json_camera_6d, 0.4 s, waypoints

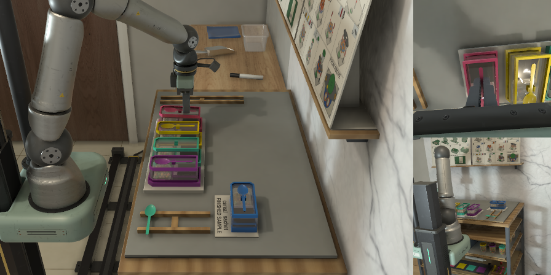R -62 -90 1483, 0 85 53, -1 53 -85, 5. Base. Camera 799, 0 -85 -53
{"arm": {"position": [-0.062, -0.090, 1.483], "rotation": [1.000, 0.008, -0.008, -0.012, 0.533, -0.846], "gripper": 0.005}, "base": [0.000, 0.000, 0.000]}

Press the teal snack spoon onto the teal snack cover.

{"arm": {"position": [-0.063, -0.088, 1.483], "rotation": [1.000, 0.013, -0.006, -0.012, 0.532, -0.847], "gripper": 0.018}, "base": [0.000, 0.000, 0.000]}
